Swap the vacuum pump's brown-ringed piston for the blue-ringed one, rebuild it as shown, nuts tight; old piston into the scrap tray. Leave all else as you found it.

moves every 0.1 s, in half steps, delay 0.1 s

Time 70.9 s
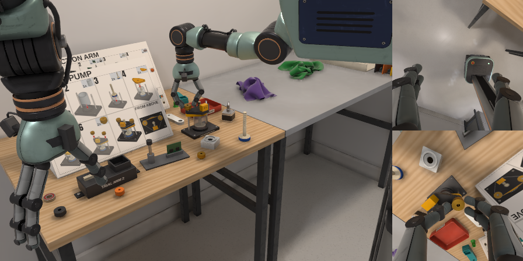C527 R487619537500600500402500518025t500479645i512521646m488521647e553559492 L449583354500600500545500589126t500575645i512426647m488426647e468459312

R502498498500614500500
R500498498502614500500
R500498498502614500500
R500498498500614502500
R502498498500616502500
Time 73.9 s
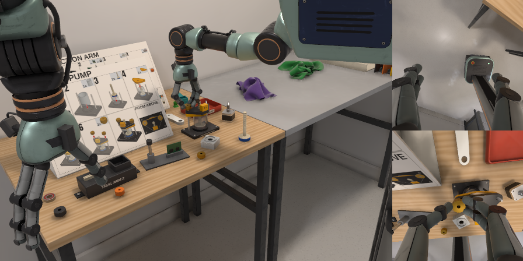C527 R486620537500600500568500573017t500483645i512517646m488517646e552559491 L449583354500600500545500589126t500575645i512426647m488426647e468459312

R504498501500388500500t500509497i500494498m500494498
R504498501500388500500t500510496m500493498
R504498501500386500500t500511496i500493498m500492498
R504498501500386500500
R504498503500388500500
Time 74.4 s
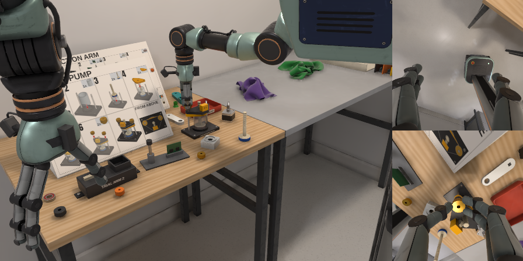C527 R487620537500600500473500596017t500483645i512516646m488517647e553559491 L449583354500600500545500589126t500575645i512426647m488426647e468459312

R504498503500388500500
R504498503500386500500
R504498503500388500500
R504498503500386500500
R502498502500388500500
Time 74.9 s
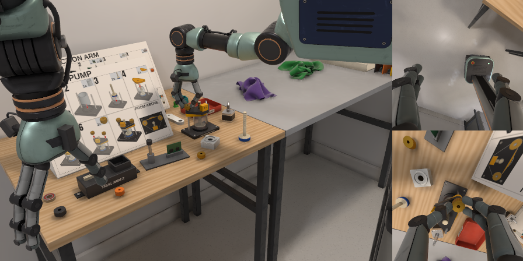C527 R487620537500600500404500528017t500483646i512516646m488516647e553559492 L449583354500600500545500589126t500575645i512426647m488426647e468459312

R502498502502386500500
R501498504500386500500
R501498504500386500500
R500498502500384500500
R500498502500384500500
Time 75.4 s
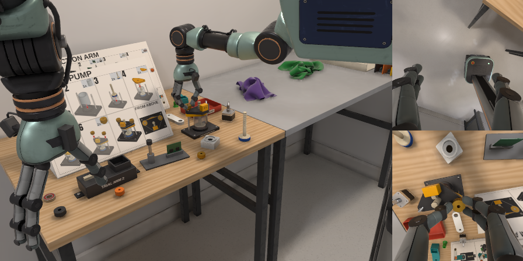C527 R487620538500600500426500433017t500483645i512516646m488517647e553559492 L449583354500600500545500589126t500575645i512426647m488426647e468459312

R500498502500386500500
R500498502500386500500
R500498502500386500500
R500498500500384500500
R500498500502388500500
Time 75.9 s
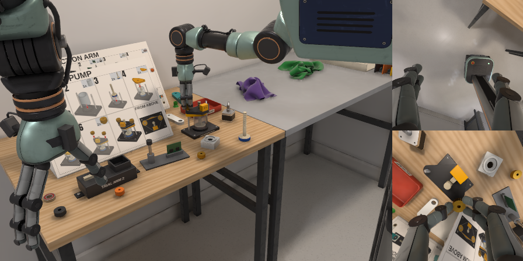C527 R487619538500600500519500402016t500483645i512517647m488517647e552558492 L449583354500600500545500589126t500575645i512426647m488426647e468459312

R500498500500394500500
R500498500500432500500
hold
Rt500507497i500495498m500494498
R502498500500500502500t500508497i500494498
